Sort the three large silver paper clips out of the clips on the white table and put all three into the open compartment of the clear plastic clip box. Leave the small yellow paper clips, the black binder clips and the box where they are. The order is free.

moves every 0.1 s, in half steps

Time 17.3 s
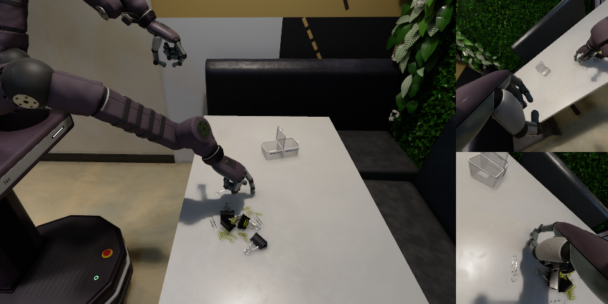C534 R499651416492600500600508495000t535589606i530618640m506532567r491529561l479530556e401548386 L450576490500600500400500505007t516475621i516440623m507465580r491468570l478468563e338487512

R457502565
R460502560e495484528
R466500552e497490520
R476496534
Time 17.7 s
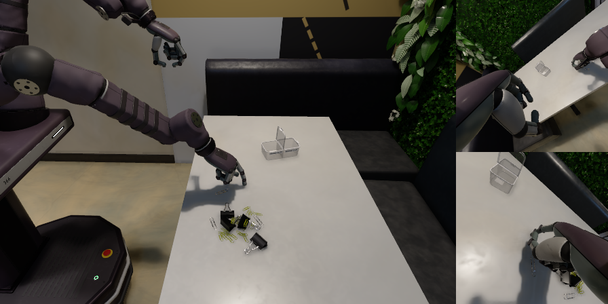C534 R493651426492600500600508494000t535589606i529617640m506532567r491529561l479530556e399544391 L450576490500600500400500505007t516475621i516440623m507465580r491468570l478468563e339487512

R484488516i501497501
R488462498
R486436480
R471428448i500502499
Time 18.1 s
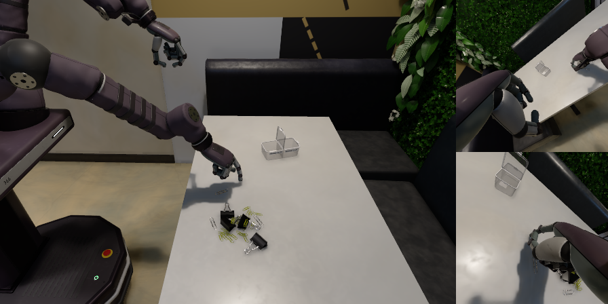C534 R491649427492600500600508495000t535589606i530615641m506532567r491529561l479530556e398539391 L450576490500600500400500505007t516475621i516440623m507465580r491468570l478468563e338487512

R453440414i499503499
R441464387e461426428
R436482372e459436421
R433494369
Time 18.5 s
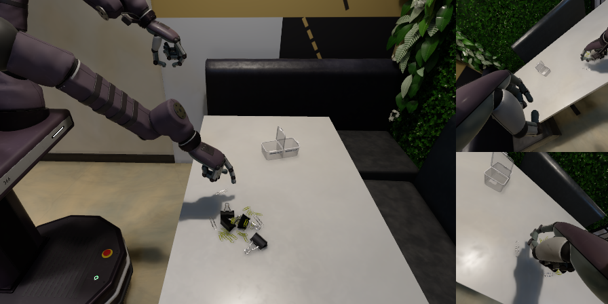C534 R483639411492600500600508495000t535589606i529618640m506532567r491529561l479530556e392527380 L450576490500600500400500505007t516475621i516440623m507465580r491468570l478468563e338487512

R431502369
R433514376
R438530384
R453546414
